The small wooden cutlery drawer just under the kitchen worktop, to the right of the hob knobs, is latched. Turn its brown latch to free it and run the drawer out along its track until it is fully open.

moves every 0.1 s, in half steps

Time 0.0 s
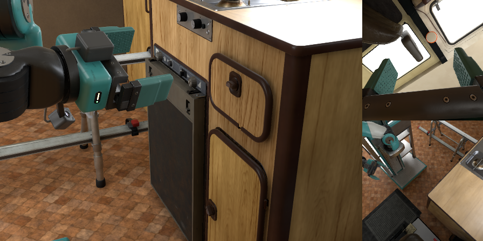C526 R488551394580507559448460575094e430485357

hold
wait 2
Re501502492
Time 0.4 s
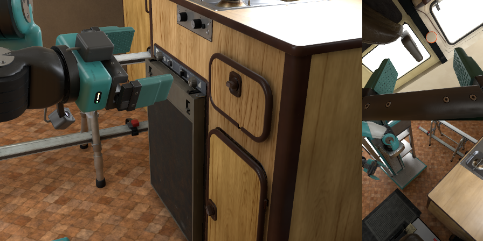C526 R488551394580507559448460575094e430485357

R500502500e501502486
Re503502484
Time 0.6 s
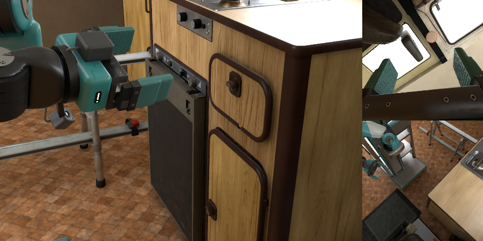C526 R488551394580507559448460575094e430485355

Re503500484
Re503500484
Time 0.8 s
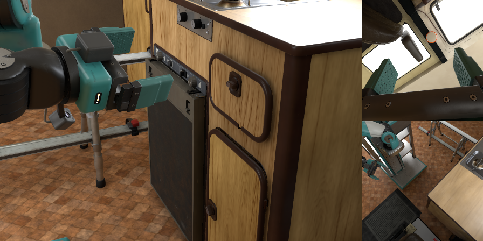C526 R488551394580507559448460575094e431485353

Re503502482
Re503502480
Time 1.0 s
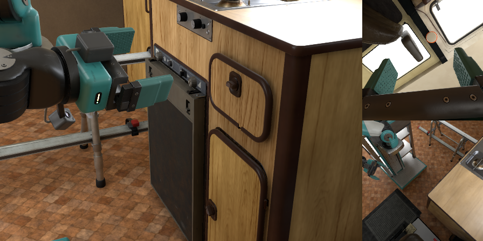C526 R488551394580507559448460575094e431485352

Re502502478
Re502502478
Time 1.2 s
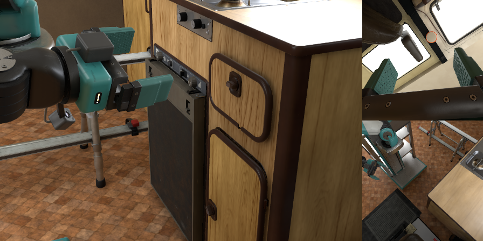C526 R488551394580507559448460575094e431485349

Re503502480
Re503502482
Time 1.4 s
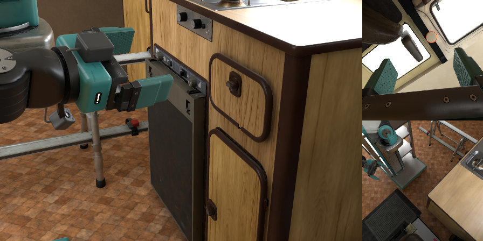C526 R488551394580507559448460575094e431485347

Re503502484
Re503502484
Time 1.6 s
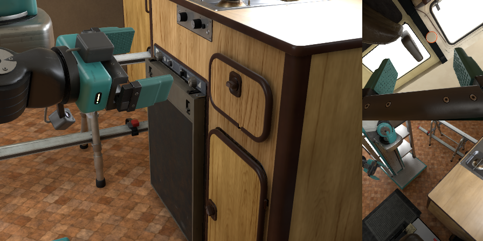C526 R488551394580507559448460575094e432486345

Re503502486
Re501502488
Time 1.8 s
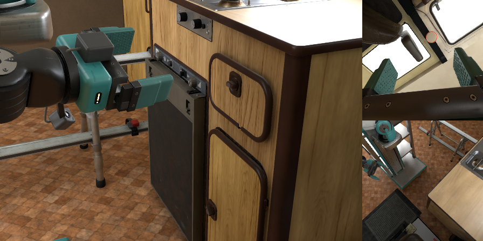C526 R488551394580507559448460575094e432486343

Re501502490
Re501502490
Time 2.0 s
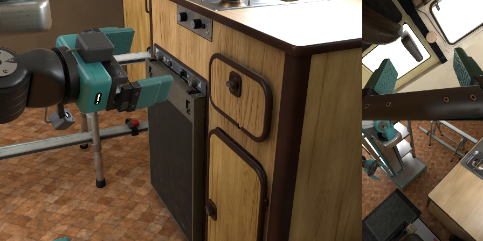C526 R488552394580507559448460575094e432486342

Re501500490
Re501500492
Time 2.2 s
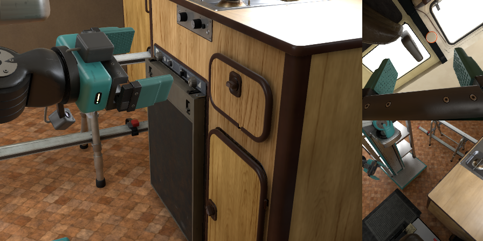C526 R488551394580507559448460575094e432486341

Re502500494
Re502500494
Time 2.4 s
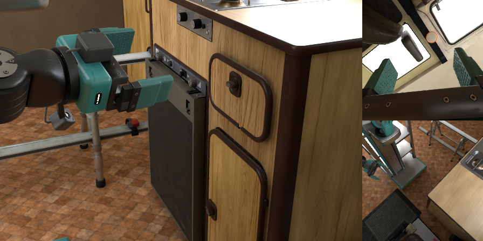C526 R488552394580507559448460575094e432487340

R500498500e502498494
Re500498496
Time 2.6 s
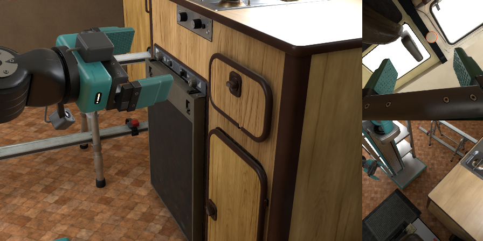C526 R488551394580507559448460575094e432486340

hold
Re500500500
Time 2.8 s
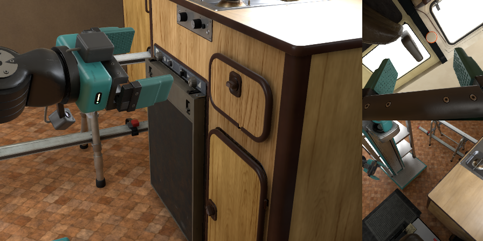C526 R488552394580507559448460575094e433487340

Re500496498
hold
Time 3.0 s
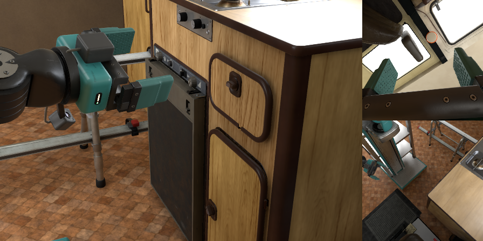C526 R488551394580507559448460575094e433487339

hold
hold
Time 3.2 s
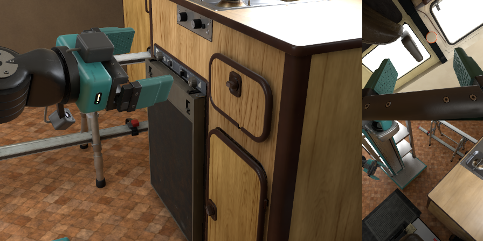C526 R488552394580507559448460575094e433487339

hold
hold
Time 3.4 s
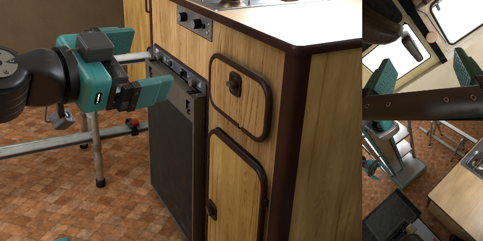C526 R488551394580507559448460575094e433487339

R503504514490490499497
R508510532478476496495
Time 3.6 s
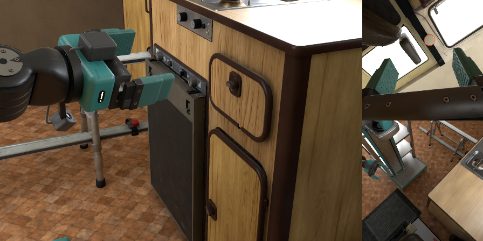C526 R489552396577510563443465574089e434486340

R516520551463458493500
R517528565451446491497
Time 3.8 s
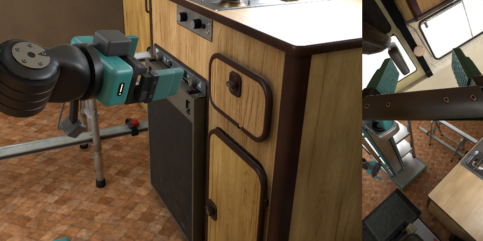C526 R491555402565518574430478568086e443483341

R517532571445438488500
R515534571445436486497
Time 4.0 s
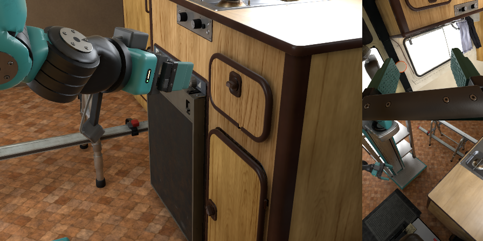C526 R493559410548532582414495552083e457477346

R515536567445436486500
R512534561449436487500
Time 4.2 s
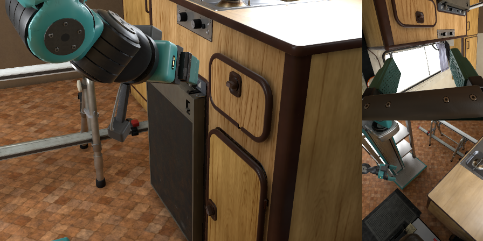C526 R494563417530547583405508529083e471470355

R512534557449436485500
R514534557447436484495
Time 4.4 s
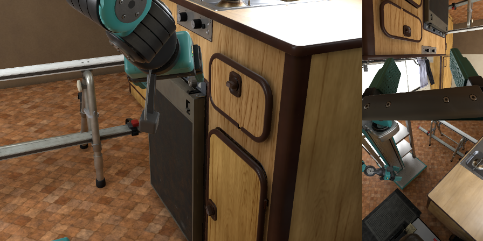C526 R496567424512562578401517502078e483465367

R512532555449436483500
R512534553449436483497
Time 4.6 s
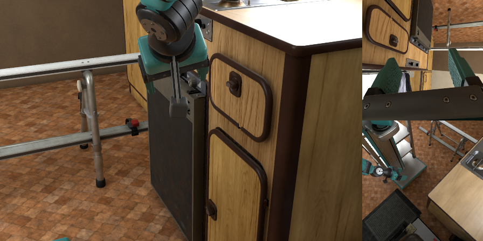C526 R497570430499575566406521475075e493459382

R514534551449436481500
R514532551449434481500
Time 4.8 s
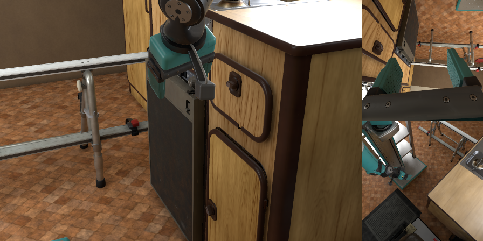C526 R499574435491587548417520448075e500455398

R516530551451436481500
R516528551450436479495
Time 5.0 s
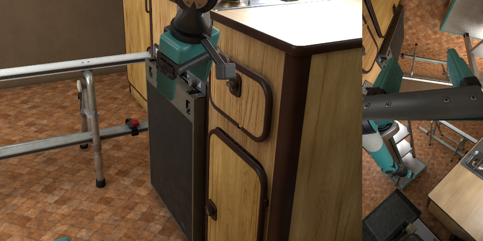C526 R500578441488595529433514427070e503453417

R516528551450434477500
R517528549450434475497
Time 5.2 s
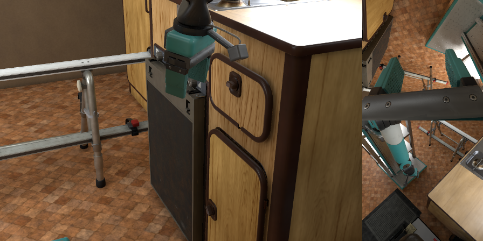C526 R502581446492599508455503411067e503453436

R517526549452436475500
R518524553452436475500
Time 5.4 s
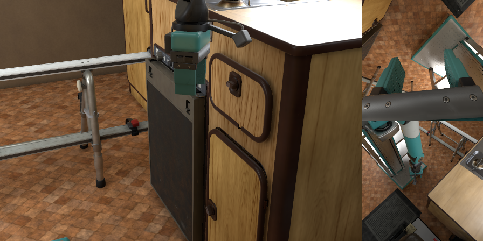C526 R504584452502599489478489403067e500455454

R517522549452438475500
R518522551452436473495
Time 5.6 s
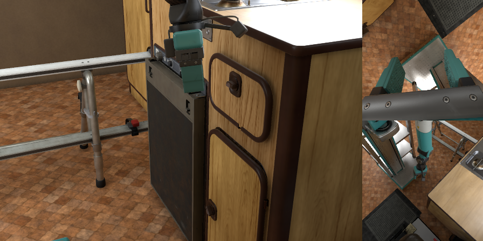C526 R506586457516595473499473404062e494460470

R516520553452436471500
R516520555452436471500
